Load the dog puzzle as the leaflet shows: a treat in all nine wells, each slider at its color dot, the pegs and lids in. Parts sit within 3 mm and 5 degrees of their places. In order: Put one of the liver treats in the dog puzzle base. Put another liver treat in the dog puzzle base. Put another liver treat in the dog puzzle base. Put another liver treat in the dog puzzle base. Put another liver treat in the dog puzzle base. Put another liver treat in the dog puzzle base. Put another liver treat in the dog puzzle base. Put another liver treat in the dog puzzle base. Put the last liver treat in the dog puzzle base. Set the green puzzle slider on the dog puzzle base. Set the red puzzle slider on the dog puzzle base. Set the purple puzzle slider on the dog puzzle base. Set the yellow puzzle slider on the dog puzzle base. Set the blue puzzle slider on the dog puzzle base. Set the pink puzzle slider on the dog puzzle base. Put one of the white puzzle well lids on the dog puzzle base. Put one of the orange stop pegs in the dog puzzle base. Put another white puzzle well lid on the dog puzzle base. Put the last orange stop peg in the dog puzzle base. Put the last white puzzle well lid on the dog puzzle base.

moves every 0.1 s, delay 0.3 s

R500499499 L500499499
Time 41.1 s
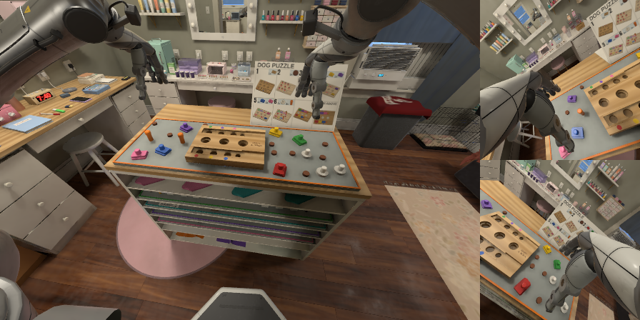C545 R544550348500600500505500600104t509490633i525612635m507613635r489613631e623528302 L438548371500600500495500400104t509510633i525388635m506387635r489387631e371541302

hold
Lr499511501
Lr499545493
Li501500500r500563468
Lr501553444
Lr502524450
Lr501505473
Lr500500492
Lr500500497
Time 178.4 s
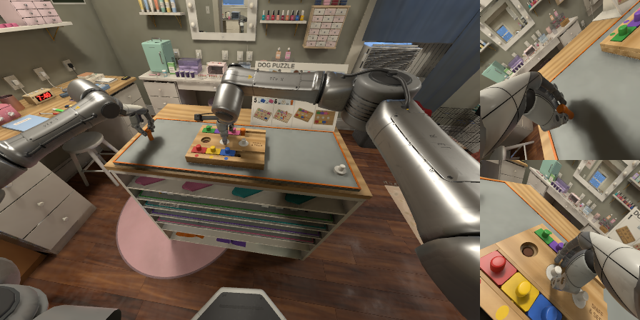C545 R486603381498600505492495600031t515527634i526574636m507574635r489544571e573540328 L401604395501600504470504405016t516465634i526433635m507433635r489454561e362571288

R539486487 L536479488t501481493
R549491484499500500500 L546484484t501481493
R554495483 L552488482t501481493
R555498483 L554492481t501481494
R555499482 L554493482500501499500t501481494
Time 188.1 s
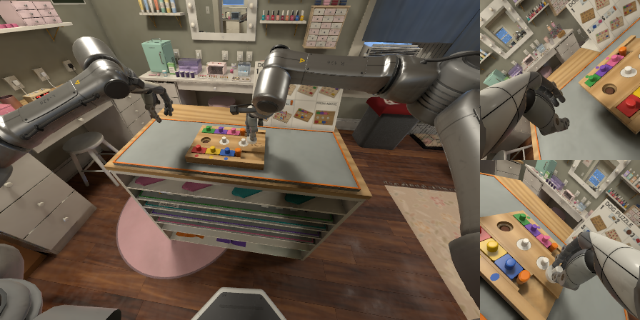C545 R510591371499600504492496600008t516537634i526561635m507562635r489547560e600532319 L430579384501600504469504405034t515474634i526424635m507424635r489457571e366562296

R447500514t499518493
R448501514t499517494
R454504513t499518494
R462507511t499519493
R474510507t499519493
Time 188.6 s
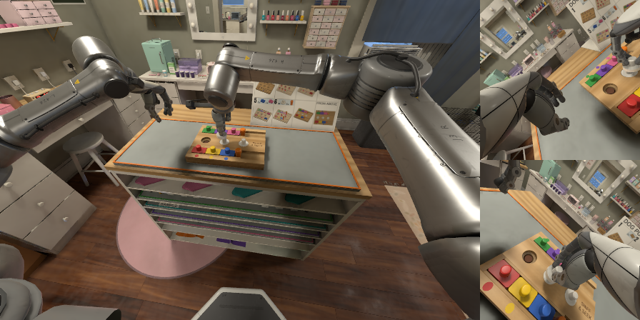C545 R481592379499600505492495600008t516537634i526561635m507562635r489547560e571534327 L430579384501600504470504405034t515474634i526424635m507424635r489457571e367562296

R487512504t499519493
R496510502t499519493
R501507501t499519494
R501503499t499519494
Rt499519493
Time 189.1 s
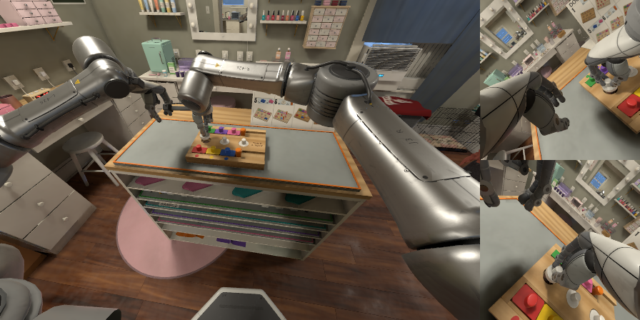C545 R465597383499600505492495600008t516537634i526561635m507562635r489547560e552537328 L430579384501600504470504405034t515474634i526424635m507424635r489457571e367562296

Rt499518493
Rt499518493
Rt498517494
Rt499518494
R502499499t499519494
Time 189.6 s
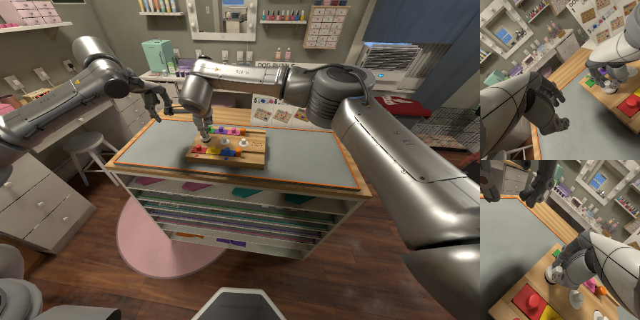C545 R465599384498600506492494599008t516537634i526561635m507562635r489547560e552539329 L430579384501600504469504405034t515474634i526424635m507424635r489457571e367562296

R503499499t499519493 L503499498
Rt499519493 L504499498
R502498499t498518493
Rt498518494 L501498499
Rt498518494
Rt498519493i497489496
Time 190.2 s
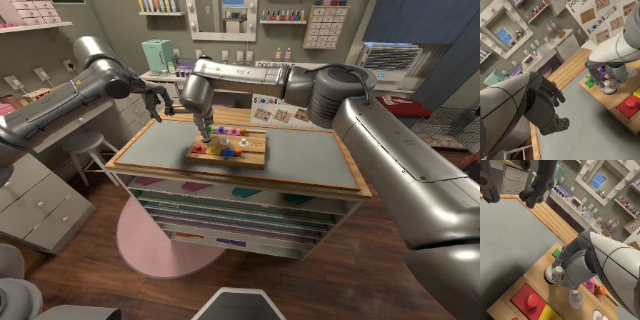C545 R466599384498600506492494599008t516537634i526561635m507563635r489547560e552539329 L431579384501600504469504405034t515474634i526424635m507424635r489457571e367562297

R501500499500500501500t498519493
R502501499t498518493i497490496
R502502499t498518494
R501504499t498518494
R501507498t498519493
R501509498t498516494i498491496m500492496
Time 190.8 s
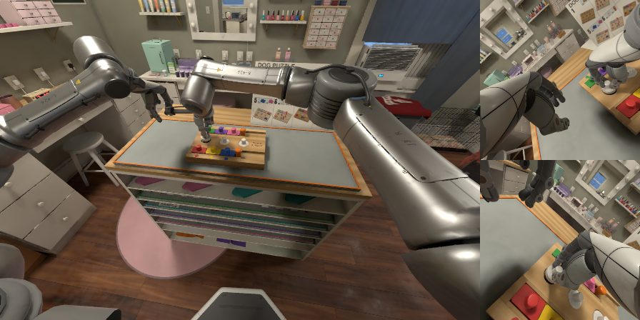C545 R466599384498600506492494599008t516537634i525561635m507562635r489547560e553539329 L431579384501600504469504405034t515474634i526424635m507424635r489457571e367562297

R501507499t499507498i499496499m500497499
R501505499t500499500i500501500m500501500
hold
Rt500499500i500501500m500501500
hold
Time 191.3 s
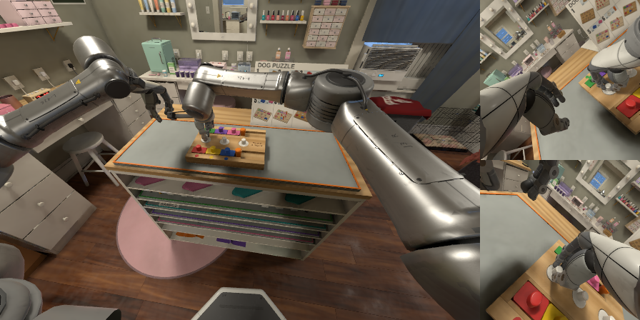C545 R466603384498600506492494600009t516536634i525562636m507563635r489547560e553541329 L431579384501600504469504405034t515474634i526424635m507424635r489457571e367562297

Rt500498500i500502500m500502500
Rt499494500i500507500m500507500r500499502
Rt498490500i500513500m500511500r500497506
Rt499493500i500509500m500508500r500497507
Rt500498500r500498507
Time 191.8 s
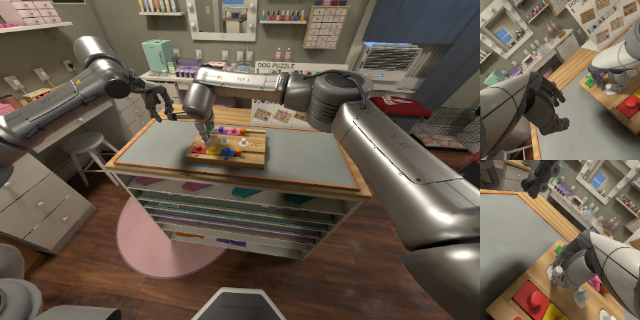C545 R466603384498600506492494600015t516534634i525564636m506566635r489547560e553541329 L431579384501600504469504405034t515474634i526424635m507424635r489457571e367562297

Rr500499505
R502496499
R504492498r500500502
R509487497
R518484496
